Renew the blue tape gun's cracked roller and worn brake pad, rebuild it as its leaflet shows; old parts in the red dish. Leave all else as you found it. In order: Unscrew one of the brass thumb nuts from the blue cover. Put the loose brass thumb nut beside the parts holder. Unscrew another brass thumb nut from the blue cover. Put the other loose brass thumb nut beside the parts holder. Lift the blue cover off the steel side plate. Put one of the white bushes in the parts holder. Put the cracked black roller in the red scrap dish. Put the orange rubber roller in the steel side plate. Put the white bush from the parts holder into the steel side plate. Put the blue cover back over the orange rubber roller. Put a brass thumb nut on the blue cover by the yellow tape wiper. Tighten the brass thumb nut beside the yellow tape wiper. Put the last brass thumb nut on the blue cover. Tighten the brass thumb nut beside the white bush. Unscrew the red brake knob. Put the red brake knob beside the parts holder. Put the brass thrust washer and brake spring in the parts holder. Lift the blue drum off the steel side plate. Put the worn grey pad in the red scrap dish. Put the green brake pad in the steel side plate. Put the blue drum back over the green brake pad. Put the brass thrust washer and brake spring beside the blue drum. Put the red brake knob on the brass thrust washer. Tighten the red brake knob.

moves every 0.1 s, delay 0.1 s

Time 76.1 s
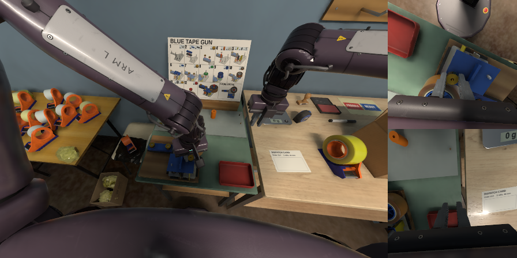C553 R561608333500600500599500489016e603522273 L495628306500600500403500478023e444503294 E506553

hold
L499499499500475500500
L499499499500450500500
L499499499500443500500
L499499499500442500500e490511510
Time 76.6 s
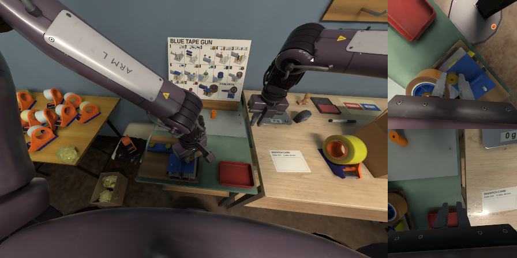C553 R561608333500600500599500489016e603521273 L495628306500600500424500435023e442505296 E506553

L499499499500442500500
L499499499500442500500
L499499499500442500500e491512509
L499499499500441500500
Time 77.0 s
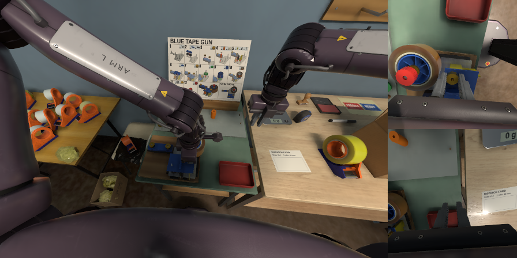C553 R561608333500600500599500489016e603521273 L495628306500600500503500400023e437510301 E506553

L499499499500442500500
L499499499500442500500e494511507
L499499499500442500500
L499499499500442500500
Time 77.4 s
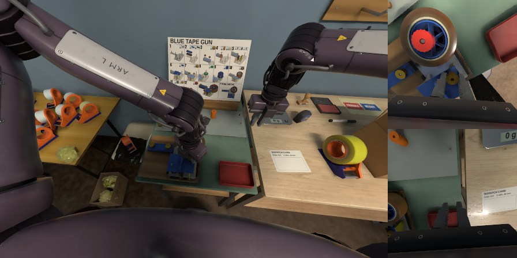C553 R561608333500600500599500489016e603521273 L495628306500600500580500440023e434515304 E506553

L499499499500441500500e494513507
L499499499500441500500
L499499499500442500500e495512506
L499499499500442500500
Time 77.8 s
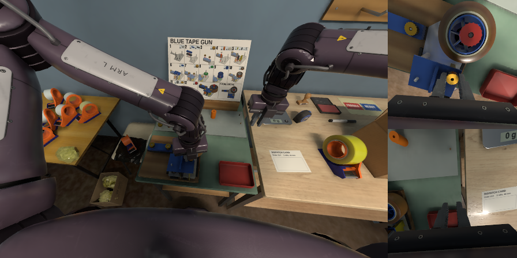C553 R561608333500600500599500489016e603521273 L495628306500600500597500525023e431521307 E506553

L499499499500441500500e496511505
L499499499500442500500
L499499499500442500500
L499499499500442500500e496511504
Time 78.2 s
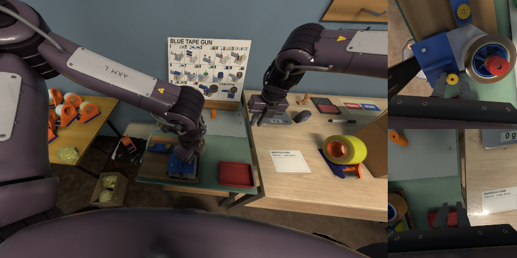C553 R561608333500600500599500489016e603522273 L495628306500600500541500591023e429526310 E506553

L499499499500442500500
L499499499500442500500e497510503
L499499499500442500500
L499499499500446500500
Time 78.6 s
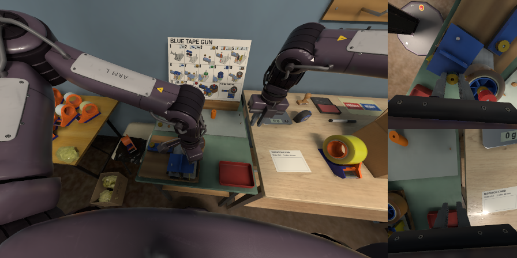C553 R561608333500600500599500489016e603521273 L495628306500600500455500589023e427531311 E506553

L499498499500466500500
L499497499
hold
hold
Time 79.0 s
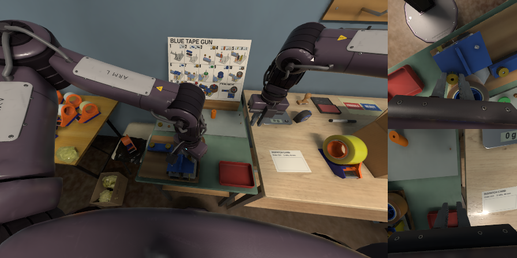C553 R561608333500600500599500489016e603521273 L495627306500600500423500564023e427534312 E506553

hold
L500493499e501490497
L499488500e500483494
L496486505500503499500e495481491
L491486513500507499500
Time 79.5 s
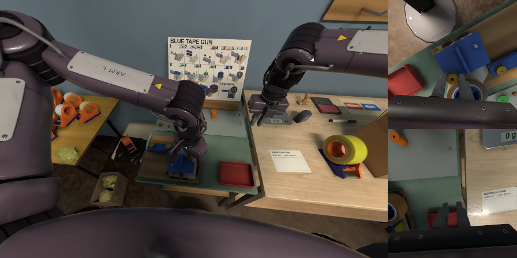C553 R561608333500600500599500489016e603521273 L495625306500600500423500564023e427530310 E506553

L484491526500513500500
L478497538500519500500
L475500544500522500500
L473499545501523500500e491498495
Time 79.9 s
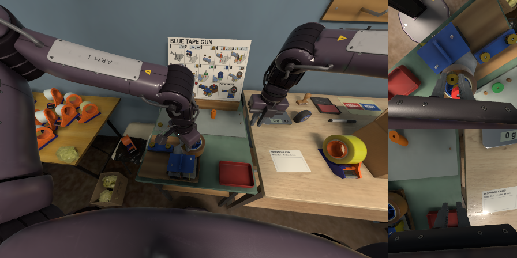C553 R561608333500600500599500489016e603521274 L489621318500600500437501578023e420526307 E506553

L473499545501523500500e494495495
L474499545501523500500e497501499
L474499545501524500500e500504502
L474500545501524501500e505502503
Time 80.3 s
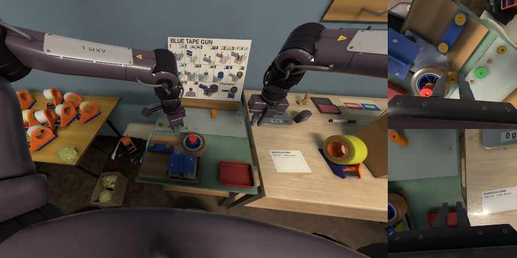C553 R561608333500600500599500489016e603521273 L478621338501600500468501595023e416525305 E506553

L475504545501523500500e510502505
L477509541501521500500e511508508
L482520530501516500500e508518511
L489530517501510500500e505527513
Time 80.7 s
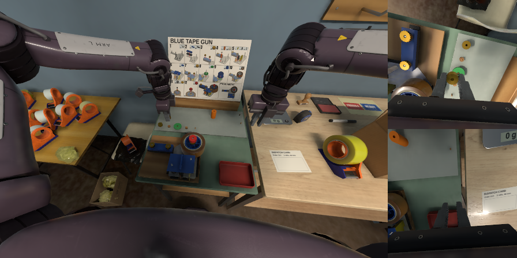C553 R561608333500600500599500489016e603521273 L468623358500600500502500600023e419527307 E506553

L495528507501505500500e504522510
L499519501e504513506
L501508498e504508504
hold
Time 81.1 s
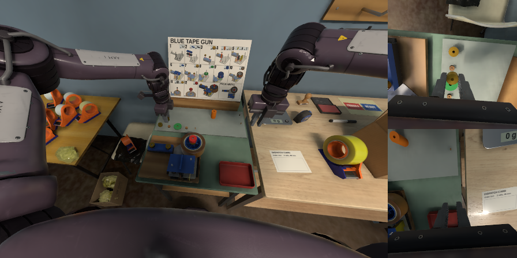C553 R561608333500600500599500489016e604521273 L465635363500600500512500599023e420535310 E506553

L500499498
hold
L500500499
L500505499
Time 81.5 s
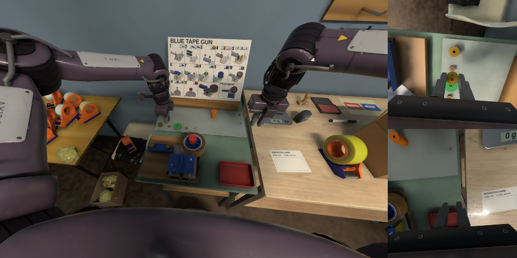C553 R561608333500600500599500489016e604521273 L465635363500600500511500599023e419536310 E506553

L500511499e504512505
L499518498e502519506
L499522499e503520506
L499519499
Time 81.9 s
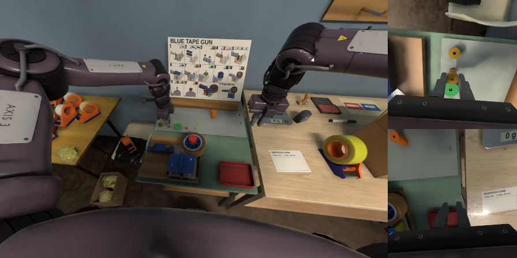C553 R561608333500600500599500489016e603521273 L465642363500600500511500599023e419540312 E506553

L500512499
L500505498
hold
hold
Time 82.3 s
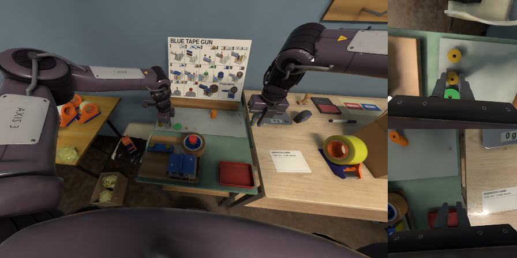C553 R561608333500600500599500489016e604521273 L465646363500600500511500599023e419544312 E506553

hold
L499499499500500500515
L499499499500500500509
hold
L500499499
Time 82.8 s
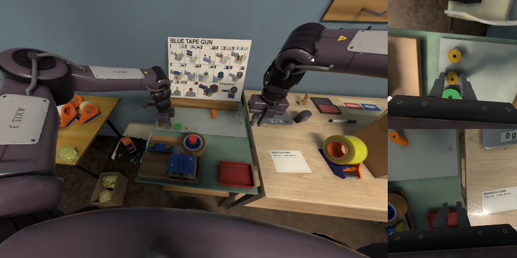C553 R561608333500600500599500489016e604521273 L465646363500600500511500599036e419544312 E506553

hold
hold
hold
hold
R493499496 L500492498
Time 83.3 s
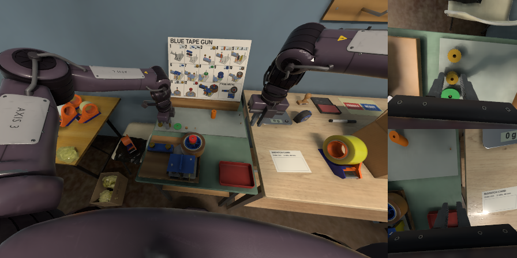C553 R561608333500600500599500489016e604521273 L465646363500600500511500599032e419544313 E506553

R484499492 L500484498
R472499486 L499473499
R460499482 L499466499
R452499479e478490513 L498465498
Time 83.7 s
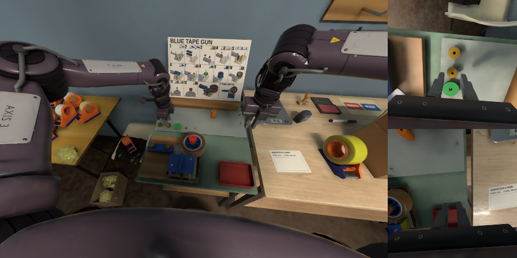C553 R552608329500600500599500488016e602521274 L465638363500600501511499599032e418541311 E506553

R450500477e472485512 L497470496499500501497
R450500477e472490514 L494480492
R450499477e472496517 L491491488500500500500
R450499477e469498517 L492500491
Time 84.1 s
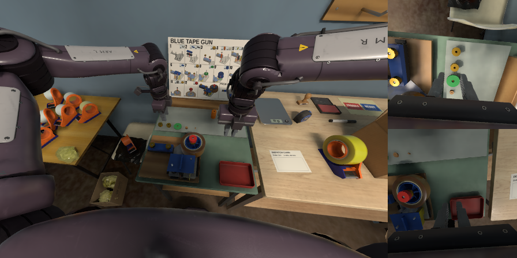C553 R530608320500600500599500489016e592516280 L463627361500600500511500599032e416535309 E506553

R450500477 L496505494
R450500477
R450499477
R451500477
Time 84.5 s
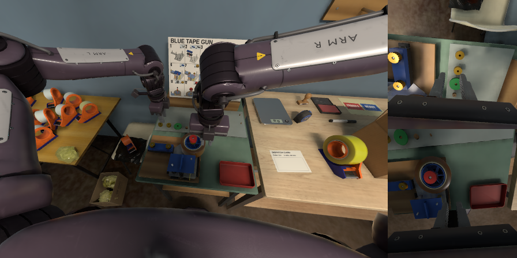C553 R507608310500600500599500488016e577515287 L461628359500600500511500599029e413535308 E506553

R454502479
R464512483e464505508
R476521488
R488522493 L501500499
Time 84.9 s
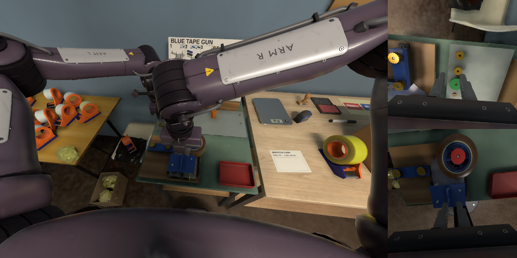C553 R489612303500600500599500489016e560516292 L462628359500600500511500599029e414535308 E506553

R498517497
R502509499
hold
hold
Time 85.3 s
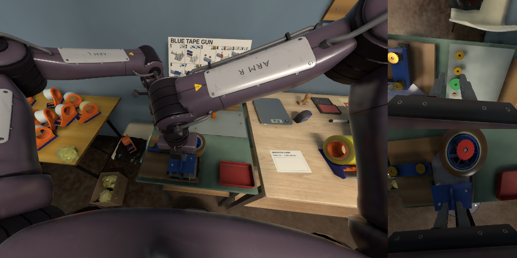C553 R487618302500600500599500488016e556520295 L462628359500600500511500599029e413535308 E506553

hold
hold
hold
L502499499
R502499498
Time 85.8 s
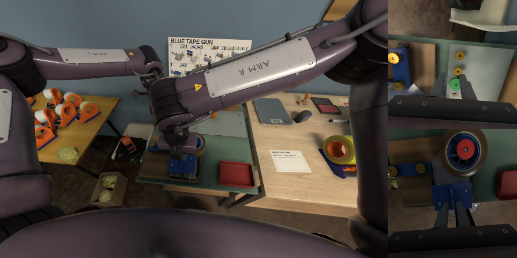C553 R487618302500600500599500489016e556520295 L461628359500600500511500599029e413535308 E506553

L502499498
hold
hold
hold
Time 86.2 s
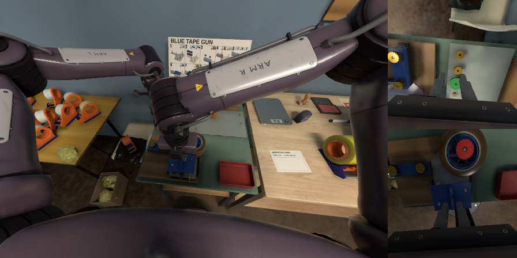C553 R487618302500600500599500489016e556520295 L462628359500600500511500599029e413535308 E506553

R500504499
R500510500
R500517500
R500522500
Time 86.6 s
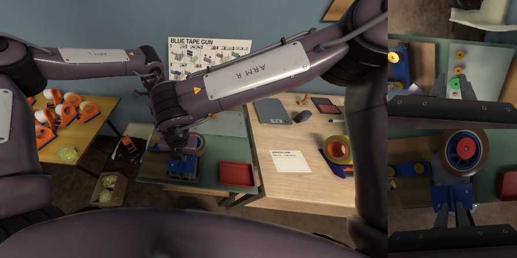C553 R487621302500600500599500488016e556521295 L462628359500600500511500599029e414535308 E506553

R501519499
R501512499
R501505499501500500500
R501501499
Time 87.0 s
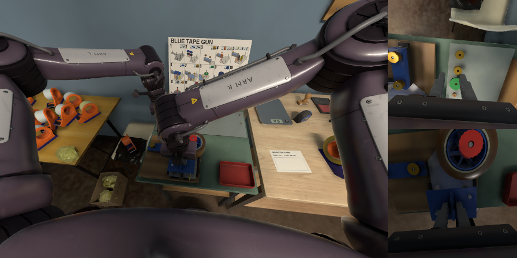C553 R487629302500600500599500489016e554526298 L462628359500600500511500599029e414535308 E506553

hold
R501500499500500500484
hold
hold
hold
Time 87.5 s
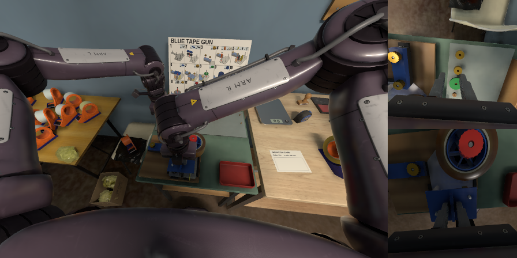C553 R487629302500600500599500489016e553526298 L462628359500600500511500599029e414535308 E506553

hold
hold
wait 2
R501496499
R501492499
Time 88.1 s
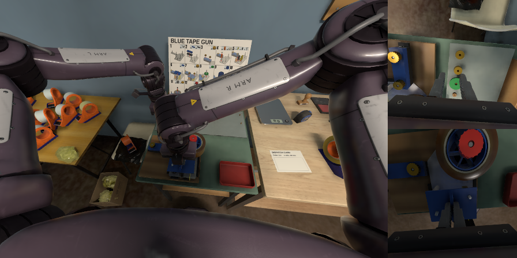C553 R487629302500600500599500489005e553526298 L462628359500600500511500599029e414535308 E506553

R501487498
R502483499
R508480504
R518482509 L501498499
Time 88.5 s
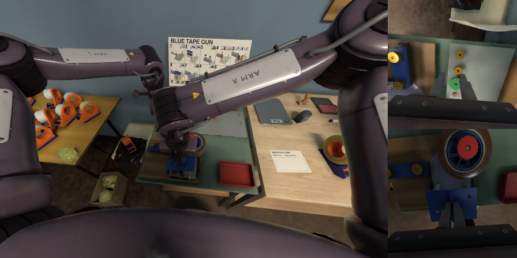C553 R487623302500600501599500489005e555524297 L462628359500600500511500599029e414535308 E506553

R532489518e528491493 L501492498
R544496525 L502484496
R549498528 L505476487e497487494
R550499528 L507473476e493485491
